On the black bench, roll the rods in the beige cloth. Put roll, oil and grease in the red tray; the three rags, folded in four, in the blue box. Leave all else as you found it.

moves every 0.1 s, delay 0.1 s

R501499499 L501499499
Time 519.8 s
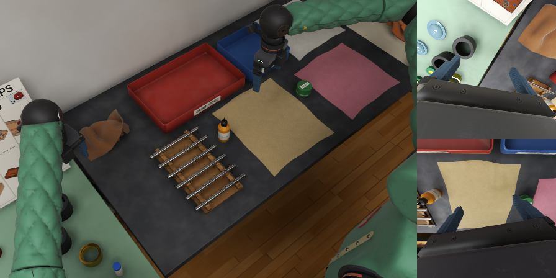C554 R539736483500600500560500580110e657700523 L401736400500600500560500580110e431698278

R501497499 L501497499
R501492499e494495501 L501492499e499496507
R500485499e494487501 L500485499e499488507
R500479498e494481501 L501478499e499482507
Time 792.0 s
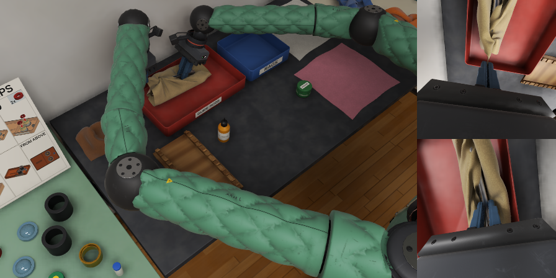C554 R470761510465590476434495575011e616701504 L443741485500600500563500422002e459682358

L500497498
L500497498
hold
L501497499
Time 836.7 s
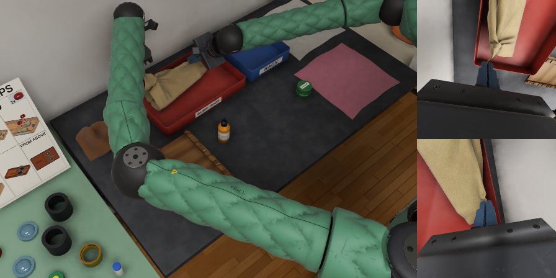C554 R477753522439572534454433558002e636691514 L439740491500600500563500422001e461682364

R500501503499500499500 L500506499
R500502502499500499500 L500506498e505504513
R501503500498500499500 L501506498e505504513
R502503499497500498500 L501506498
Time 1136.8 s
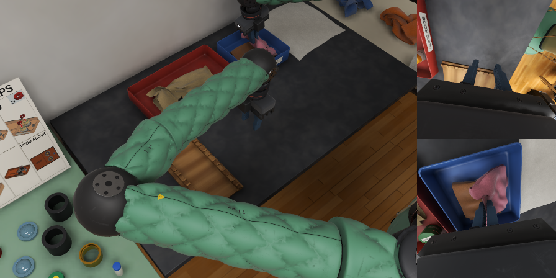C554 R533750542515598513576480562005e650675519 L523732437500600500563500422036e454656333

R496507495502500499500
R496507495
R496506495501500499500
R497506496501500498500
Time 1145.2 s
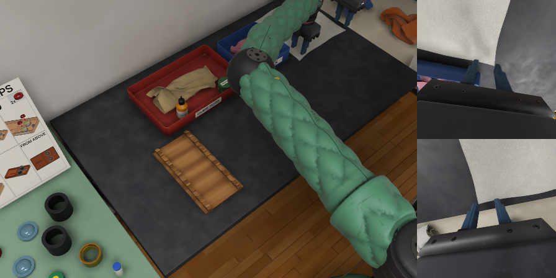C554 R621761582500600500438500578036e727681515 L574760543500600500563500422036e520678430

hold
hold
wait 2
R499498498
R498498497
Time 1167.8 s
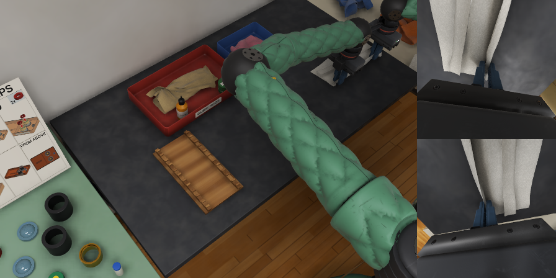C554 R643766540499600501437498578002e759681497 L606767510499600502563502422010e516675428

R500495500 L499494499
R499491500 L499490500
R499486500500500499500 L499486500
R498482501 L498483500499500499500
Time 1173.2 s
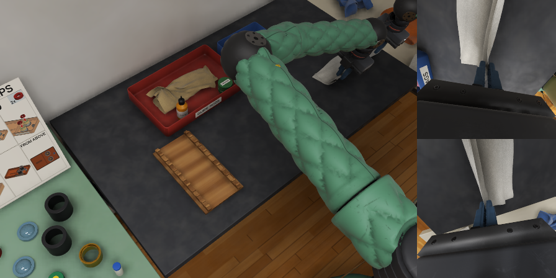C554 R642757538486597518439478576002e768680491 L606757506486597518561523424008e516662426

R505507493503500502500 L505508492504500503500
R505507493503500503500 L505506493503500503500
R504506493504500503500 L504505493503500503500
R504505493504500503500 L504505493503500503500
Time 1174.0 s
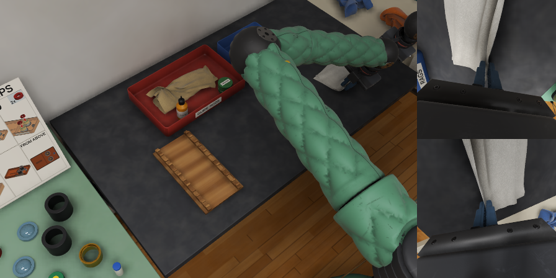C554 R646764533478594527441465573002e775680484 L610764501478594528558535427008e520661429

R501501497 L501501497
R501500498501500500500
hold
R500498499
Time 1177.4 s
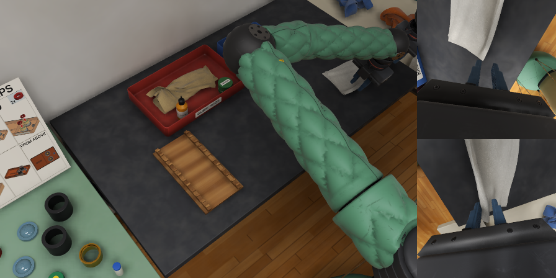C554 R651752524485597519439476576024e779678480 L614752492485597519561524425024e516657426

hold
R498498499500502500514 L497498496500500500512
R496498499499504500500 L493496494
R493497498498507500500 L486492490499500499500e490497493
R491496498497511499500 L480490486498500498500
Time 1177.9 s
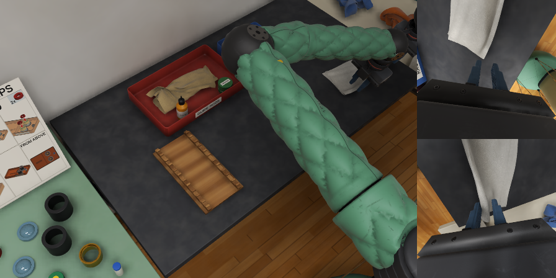C554 R650752524485597519441476577025e779678481 L613752491485597519561524425027e515656425

R488495498496513499500 L475488482497500498500
R486495499495515500500 L471486481496500497500
R486495499495516500500e481500518 L471486480496500497500
R486494498495516499500e481498518 L471486480497500498500
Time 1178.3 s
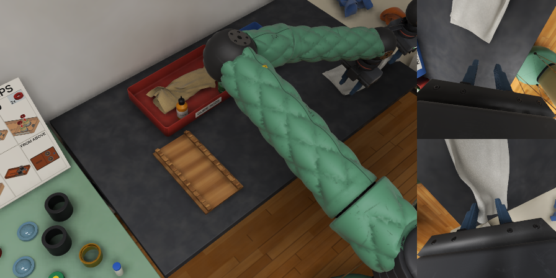C554 R646751524489598515457482589038e773679486 L602747484488598515562519424036e504654417

R487494498495516499500 L471485480497500498500
R487495498496516499500 L472486480497500497500e476497476
R485496498496516500500 L470487480497500497500
R484496497496516500500 L470488480497500498500
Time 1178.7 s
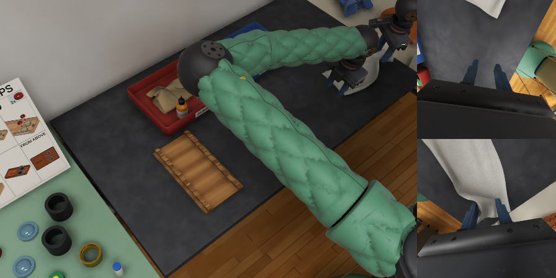C554 R640749524493599510481489597038e766679493 L590741476492599510562513423036e491651405

R482498495496516499500 L468489479497500498500
R481499494497516499500 L468492480497500499500
R480500493498516500500 L468494480498500499500e480500473
R480500492499516500500 L468493480498500499500e480499471
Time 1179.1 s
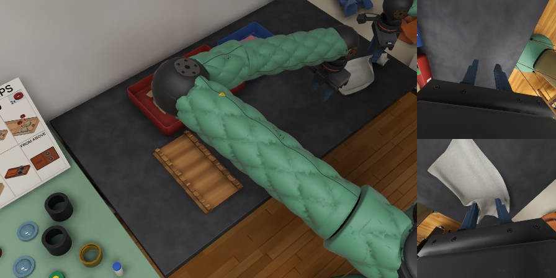C554 R632749523496600506505494600038e758679499 L576737467495600506562508422036e480650392

R479500492498517499500 L468493480498500499500e480501470
R478500492498517499500 L467494480498500499500e480503469
R478501492498516499500 L467494481498500499500e481504469
R479501492498516499500 L467493480498500499500e482505468
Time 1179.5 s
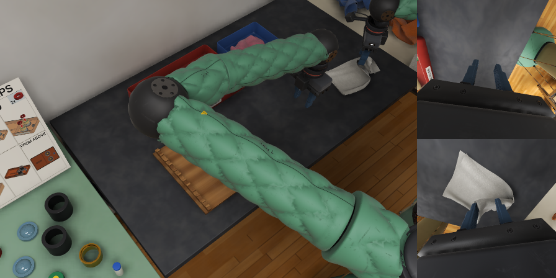C554 R623750520498600504530497595038e748680505 L561735459497600504562505422036e470649377

R479501492498517500500 L467493480499500499500e484502467
R479501492499516500500 L468494480499500499500
R481502492499514499500e474502512 L470495481499500499500
R482505492499513500500e477503510 L472496482
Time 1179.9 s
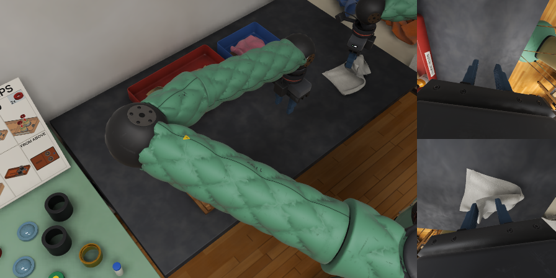C554 R613751517500600501553499585038e739682510 L547733451499600502562502422036e463649361

R484507493500511500500e478504509 L474497482499500500500
R486508493500510500500 L475498483
R487508493500509500500 L477500484
R486508493501509500500 L477498484
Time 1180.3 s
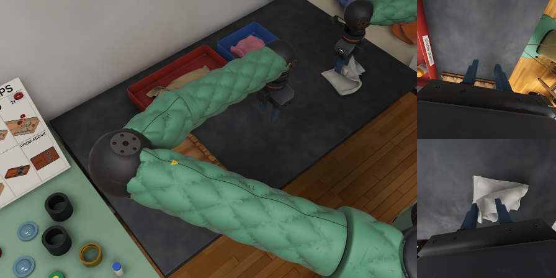C554 R606755514501600500567500574038e731683513 L535732444500600500562500422036e458651347

R487508493501508500500 L479499485e495504481
R489506493500507500500 L482499487e496502484
R493503495500505500500 L488499490e497503489
R496501497500503500500 L493499494e499503496
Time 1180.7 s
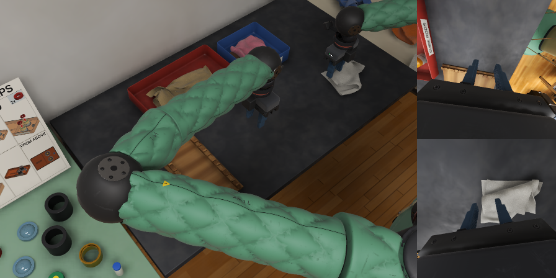C554 R600758512501600501576499565038e725684515 L526732438500600500562500422036e455651336

R498500498
hold
hold
hold
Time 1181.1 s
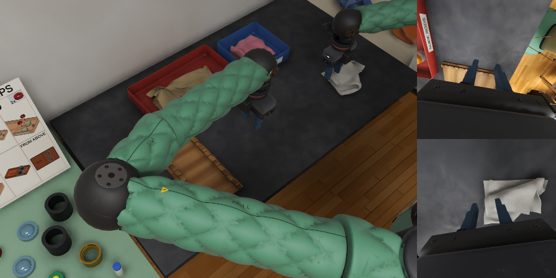C554 R599759511501600500578499563038e724685516 L524732437500600500562500422036e455652334

R501498497500500500492
R503499496500501501500
R506500493499501502500
R508501490499501502500
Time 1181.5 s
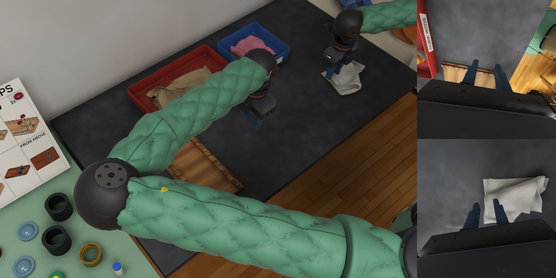C554 R600760510500600500578500562030e725685515 L524732437500600500562500422036e455651334

R509502489498502502500
R509504489498502502500
R507506492
R504507495
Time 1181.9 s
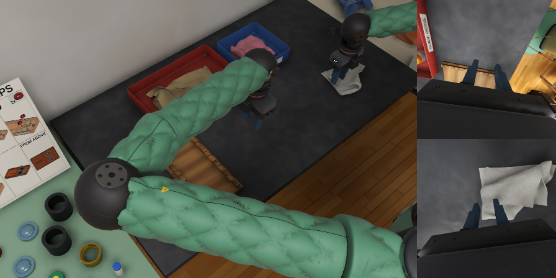C554 R604762506497600498580504560030e730686513 L524732437500600500562500422036e455651334

R502506497
R501505498
R500504498
R500503498
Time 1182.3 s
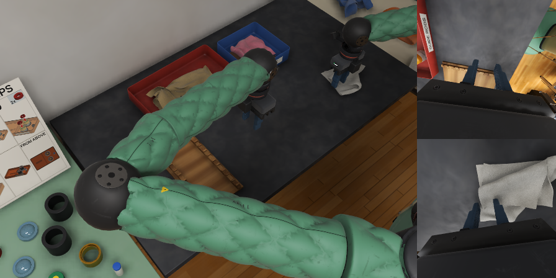C554 R605765506497600498580504560030e731687513 L524732437500600500562500422036e455652334

R500501499
R500500499
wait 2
R501500500500501500494
R502500500
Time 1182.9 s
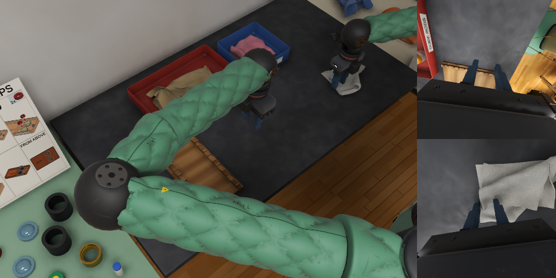C554 R605766506497600498580504560030e731688513 L524732437500600500562500422036e455652334

R503500500
R503500501
R503500501500500500494
R503500501
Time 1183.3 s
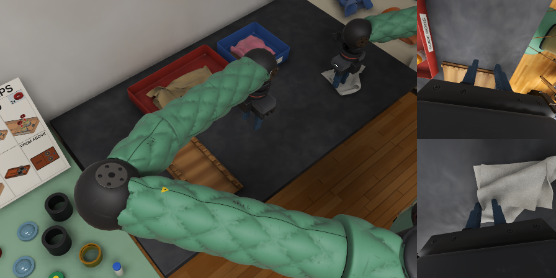C554 R606766506497600498580504560024e732688512 L524732437500600500562500422036e455652334

R502500500500500500494
R502500500
R501500500500499500496
hold
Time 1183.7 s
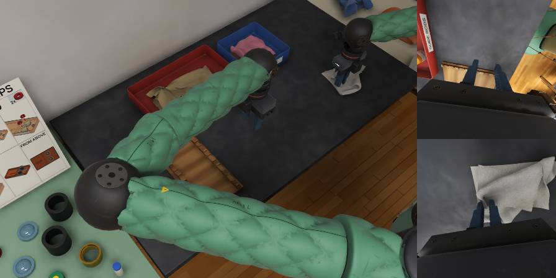C554 R607766507497600498580504560013e733688512 L524732437500600500562500422036e455652334

R500499499500500500497
hold
R500500499500500500497
hold
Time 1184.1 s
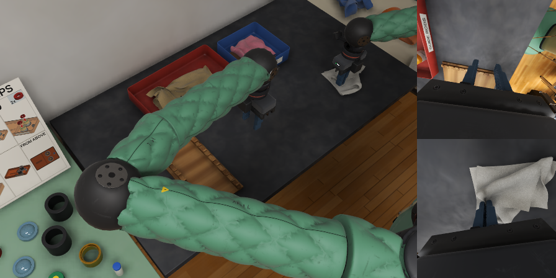C554 R607766507497600498580504560003e733688512 L524732437500600500562500422036e455652334

hold
R501497499500499500504
R501495499500498500500
R502491500501497500500
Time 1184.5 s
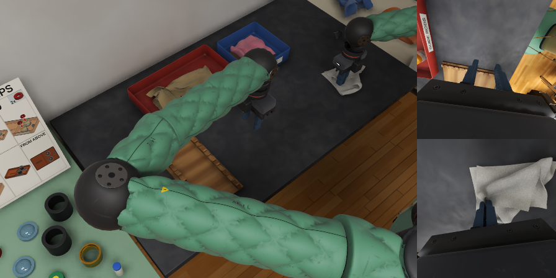C554 R607765507497600497579504561003e733688512 L524732437500600500562500422036e455652334

R504486501501495499500
R505482501501493499500
R505481501501492498500e497491502
R506481502501492498500
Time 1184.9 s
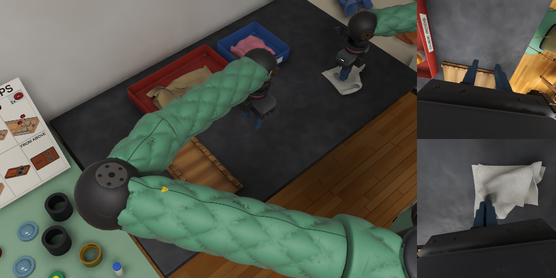C554 R609760508498600499574502567003e735686511 L524732437500600500562500422036e455652334

R508481503501490499500
R511484505501487499500
R513488506501486499500
R515490506501485500500
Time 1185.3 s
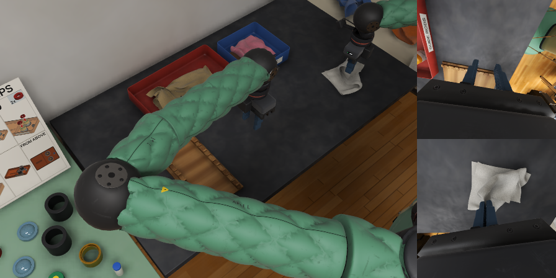C554 R613753510500600500561500579003e738682510 L524732437500600500562500422036e455652334

R515491506500484500500
R515492507500484500500
R515492507500484500500
R514492506500485500500
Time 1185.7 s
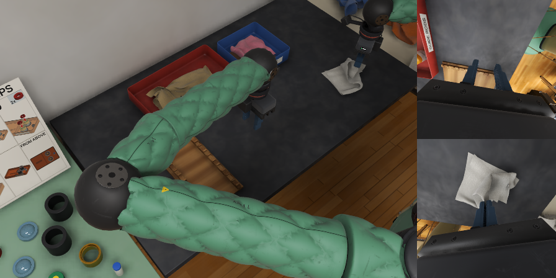C554 R620750514500600500541500591003e745681507 L524732437500600500562500422036e455652334

R515492507500484499500
R515492507501484499500
R515493507501484500500
R516495506501484500500
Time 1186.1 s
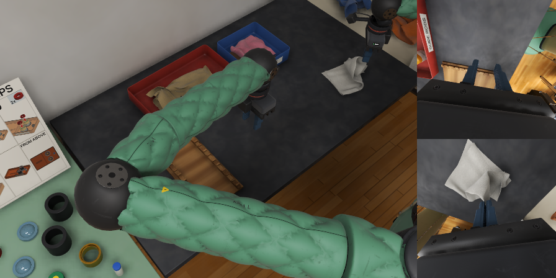C554 R626747517500600501518499598003e750680503 L524732437500600500562500422036e455652334

R516497506501484500500e511498494
R516499506501484500500e510498494
R516500506501484500500e510498494
R516501506501484501500
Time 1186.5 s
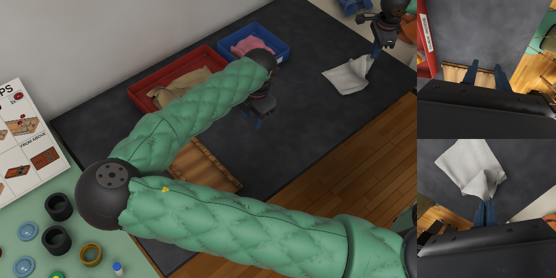C554 R633747521500600502493498600003e757679499 L524732437500600500562500422036e455652334

R516501506501484501500
R516501505502485500500
R515501505502484500500
R516501506502484500500
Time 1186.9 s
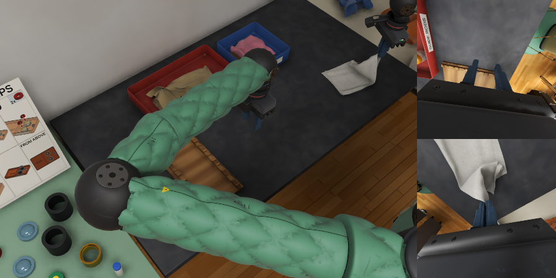C554 R641748524498600503466496594003e765679493 L524732437500600500562500422036e455652334

R516502506502485501500
R516505506502485501500
R515507505502486501500
R513507504502489500500
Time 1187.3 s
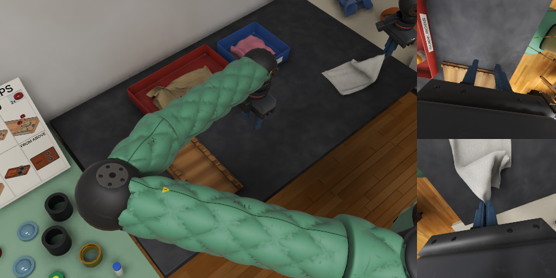C554 R647750527496600505448494585003e770679490 L524732437500600500562500422036e455652334

R511506503502491500500
R507505502502494500500
R504502501501496500500
R502500500
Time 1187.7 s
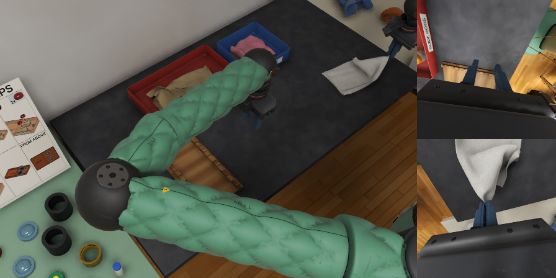C554 R652753528495600507438491578003e773679486 L524732437500600500562500422036e455652334

hold
hold
hold
R501498498500501501500
R503498497501502501500
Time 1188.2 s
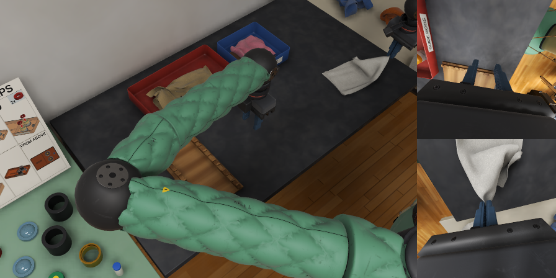C554 R652754529495600507438491578003e774679486 L524732437500600500562500422036e455652334

R506498495501503501500
R508498493501504502500
R511499492502505503500
R512501491503506503500
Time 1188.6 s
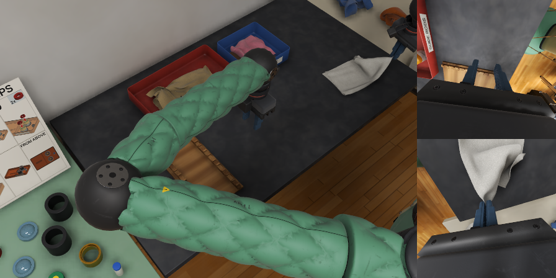C554 R655754527493599509442489581003e777678483 L524732437500600500562500422036e455652334

R511503491502506503500
R510505491502506503500
R509507492503505503500
R508508492503504503500
